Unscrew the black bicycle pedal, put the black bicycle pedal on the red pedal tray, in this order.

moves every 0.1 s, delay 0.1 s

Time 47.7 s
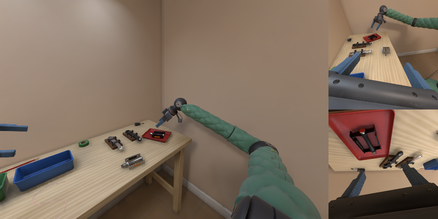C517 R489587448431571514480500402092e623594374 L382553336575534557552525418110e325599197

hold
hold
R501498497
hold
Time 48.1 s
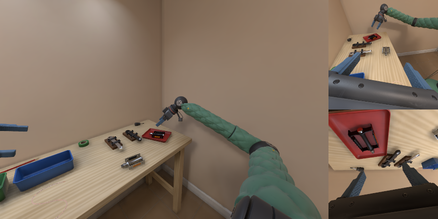C517 R489586448431571514480500402092e623594373 L382553336575534557552525418110e325598197

hold
hold
hold
hold
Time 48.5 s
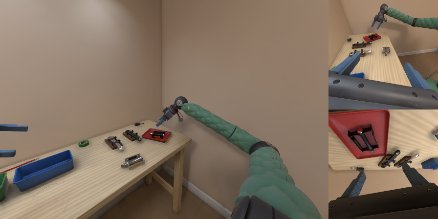C517 R489587448431571514480500402092e623594373 L382553336575534557552525418110e325598197

hold
hold
hold
hold
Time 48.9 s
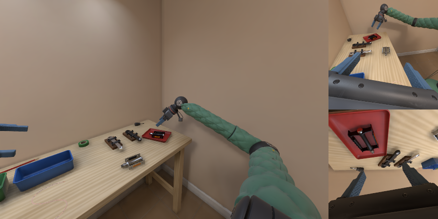C517 R489586448431571514480500402092e623594373 L382553336575534557552525418110e325598197

done
